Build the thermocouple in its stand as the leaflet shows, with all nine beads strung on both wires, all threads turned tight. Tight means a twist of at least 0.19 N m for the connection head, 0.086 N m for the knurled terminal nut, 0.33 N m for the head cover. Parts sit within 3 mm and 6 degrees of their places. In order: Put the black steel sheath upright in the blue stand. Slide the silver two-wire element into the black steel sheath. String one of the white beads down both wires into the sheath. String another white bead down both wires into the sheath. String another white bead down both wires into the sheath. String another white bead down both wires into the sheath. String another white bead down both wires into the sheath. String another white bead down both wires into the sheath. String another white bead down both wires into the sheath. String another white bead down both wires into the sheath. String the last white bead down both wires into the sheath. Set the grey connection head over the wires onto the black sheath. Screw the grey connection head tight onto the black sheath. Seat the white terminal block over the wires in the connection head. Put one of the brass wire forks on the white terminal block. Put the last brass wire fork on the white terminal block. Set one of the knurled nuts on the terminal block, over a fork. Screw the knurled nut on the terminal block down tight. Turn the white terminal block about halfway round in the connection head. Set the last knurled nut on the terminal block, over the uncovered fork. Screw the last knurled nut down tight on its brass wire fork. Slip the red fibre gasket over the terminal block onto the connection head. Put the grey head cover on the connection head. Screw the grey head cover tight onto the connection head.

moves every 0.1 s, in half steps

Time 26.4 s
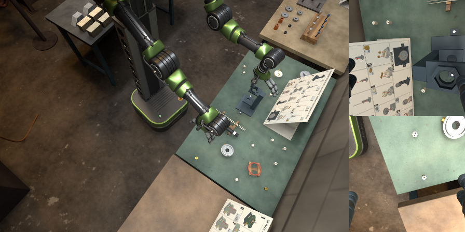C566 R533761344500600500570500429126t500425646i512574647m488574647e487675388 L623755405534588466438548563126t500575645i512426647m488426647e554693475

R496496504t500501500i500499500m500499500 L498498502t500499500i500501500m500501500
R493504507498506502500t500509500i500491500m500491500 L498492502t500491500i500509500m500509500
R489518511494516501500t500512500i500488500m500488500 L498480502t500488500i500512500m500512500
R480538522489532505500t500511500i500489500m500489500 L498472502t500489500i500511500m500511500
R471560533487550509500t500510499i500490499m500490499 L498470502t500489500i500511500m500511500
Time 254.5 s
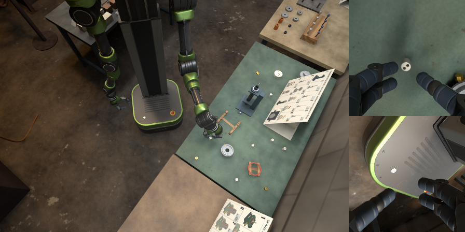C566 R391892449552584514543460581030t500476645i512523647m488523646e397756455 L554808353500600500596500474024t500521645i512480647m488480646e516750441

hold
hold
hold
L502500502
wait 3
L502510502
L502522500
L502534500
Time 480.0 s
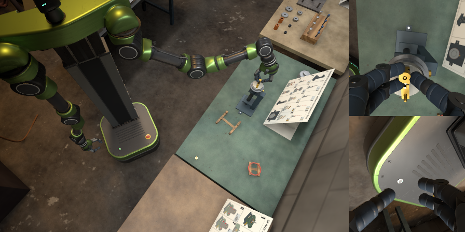C566 R341907365546584527520460590030t500476645i512523647m488523646e345772372 L621753419500600500579500438005t500512645i512489647m488489646e525728424

L496494498496622496500t500492497i500506498m500505498
L494496497496620498500
L490496499496612500500
L490496501498590502500
L492496501500568502500t500494498i500504499m500504499
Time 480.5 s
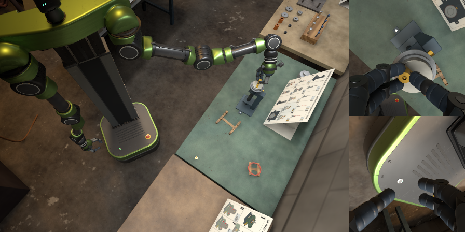C566 R341907365546584527520460590030t500476645i512523647m488523646e345772372 L620753419501600499517499402005t500511645i512489646m488490646e532715428

L494498503502540500500t500498499i500501499m500501499
L496498504502516500500t500501500i500499500m500499500
L496498504502490500500t500502500i500498500m500498500
L498496502500464500500t500503500i500497500m500496500
L498496500498428500500i500497500
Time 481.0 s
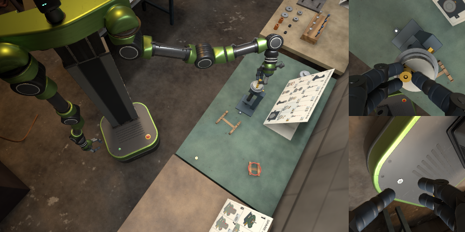C566 R341907365546584527520460590030t500476645i512523647m488523646e345772372 L620753419500600500508500400010t500514645i512487647m488488646e534712428

L498494498496398500500t500502500
L500494498496378498500
L502494498496372498500i500499500m500499500
L504496500498378498500i500499500
L504498502500392498500t500496500i500504500m500503500
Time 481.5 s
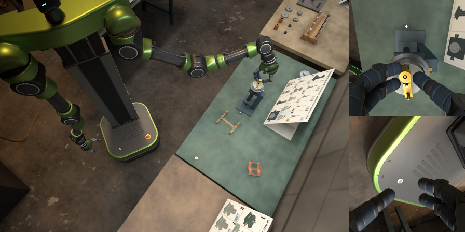C566 R341907365546584527520460590030t500476645i512523647m488523646e345772372 L621752419501600498578498437014t500516645i512485647m488485646e526727425

L500500502502418500500t500495500i500505500m500504500
L498500502502446502500t500495500i500505500
L496500502502470502500t500495500i500505500m500499500
L496500502502490502500t500499500i500501500m500501500
L496500502502510500500t500495498i500503499m500503499
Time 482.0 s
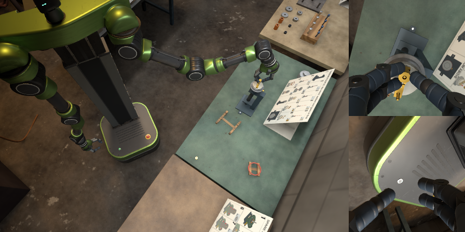C566 R341907365546584527520460590030t500476645i512523647m488523646e345772372 L621752419500600500596500472007t500512646i512489647m488487646e524730422

L496500502500532500500t500492496i500505497m500506498
L496498500500562498500t500491496i500506497m500506498
L496496500498592496500
L496494498498612496500
L494494497496622496500
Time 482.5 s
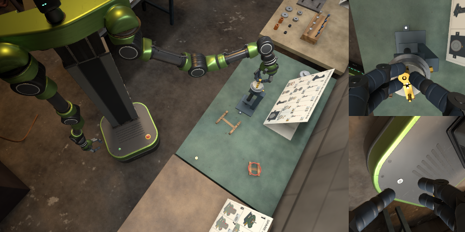C566 R341907365546584527520460590030t500476645i512523647m488523646e345772372 L621753419501600500567499426005t500511645i512490646m488489646e526727425

L492494497496620498500
L492496499496612500500
L492496501498592502500
L492498501500568502500t500495498i500504499m500503499
L494496503502540500500t500498499i500501499m500501499
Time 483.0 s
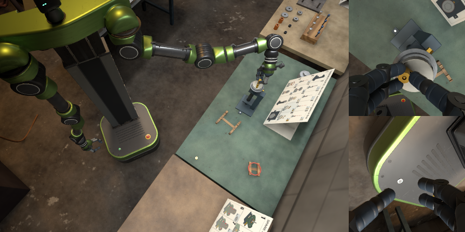C566 R341907365546584527520460590030t500476645i512523647m488523646e345772372 L620753419500600499508499400005t500511645i512490646m488489646e534712429

L496496504502516500500t500501500i500499500m500499500
L498496504502490500500t500502500i500498500m500498500
L498496502500464500500t500503500i500497500m500496500
L498496500498428500500i500497500
L498494498496398500500t500502500m500499500
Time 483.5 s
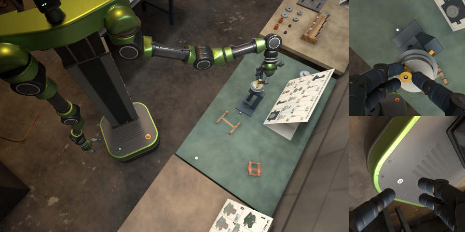C566 R341907365546584527520460590030t500476645i512523647m488523646e345772372 L620752419500600499526499403012t500515645i512486646m488485646e533714428

L500496496496378498500
L502496498496372498500i500499500
L504496500498378498500t500501500i500499500m500500501
L504496502500392498500t500496500i500504500m500502501
L500498502502418500500t500495500m500504501
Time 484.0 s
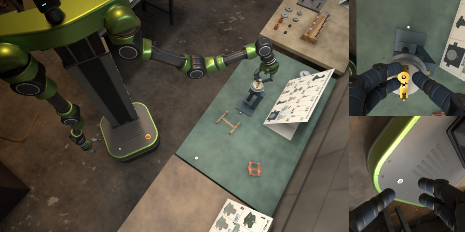C566 R341907365546584527520460590030t500476645i512523647m488523646e345772372 L621752419501600499589499455011t500515646i512486647m488486647e525729424

L496500502502446502500t500495500i500505500m500505500
L496502502502470502500t500495500i500499500m500501500
Lt500497499i500501500m500502499
Lt500494497i500504498m500504498
Lt500492496i500507497m500508497
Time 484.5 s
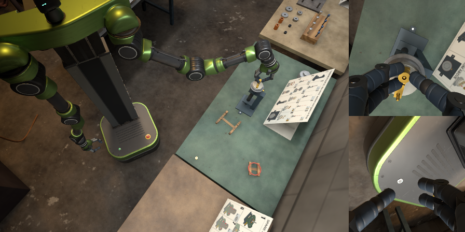C566 R341907365546584527520460590030t500476645i512523647m488523646e345772372 L621753419500600500596500473006t500511645i512489646m488488647e524730422

Lm500507497
Li500506498
Lt500492497
hold
L496498502500508500500
L496498502500522500500
L496496500500546498500
L496496500500576498500
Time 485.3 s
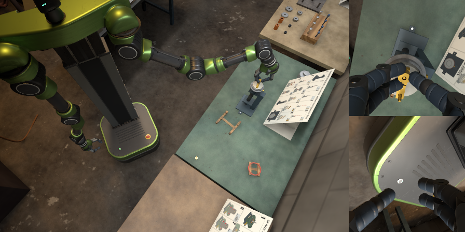C566 R341907365546584527520460590030t500476645i512523647m488523646e345772372 L621753419500600500592500462004t500511645i512490646m488489646e525730423

L496494498498600496500
L496494498496616496500
L494494497496618498500
L494494497498616500500
L492496499498600500500
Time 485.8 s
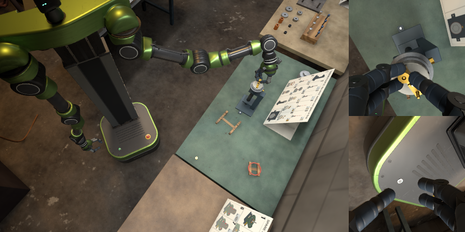C566 R341907365546584527520460590030t500476645i512523647m488523646e345772372 L620753419501600499547499412004t500511645i512490646m488489646e530720428

L492496501500578500500
L494498503500550500500t500494497i500504498
L496496504502526502500t500499499i500500499m500502499
L498496504502502502500t500504500i500496500m500497500
L496496502502478500500t500506500i500494501m500495500
